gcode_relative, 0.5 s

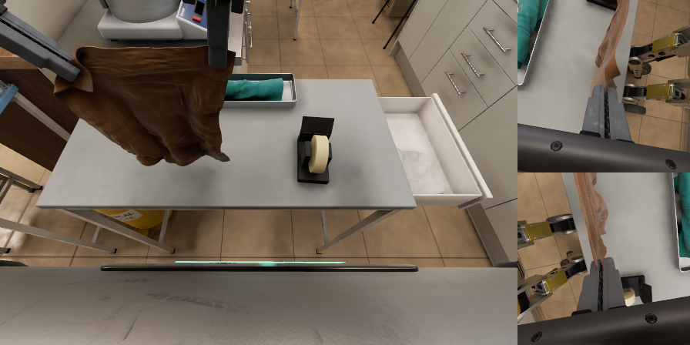R 350 49 1090, 0 17 -98, 100 0 0, 2. L 351 243 1072, 0 -59 -80, -100 0 0, 2. Base. Head 0 62. Camera 104 0 1251, 47 0 -88, 0 -100 0

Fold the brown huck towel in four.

T1 G91 G1 X-6.8 Y-1.9 Z0.0 A0.0 B0.8 C0.1 S0.0
T2 G91 G1 X-7.9 Y-2.5 Z-0.5 A0.0 B0.9 C0.1 S1.0
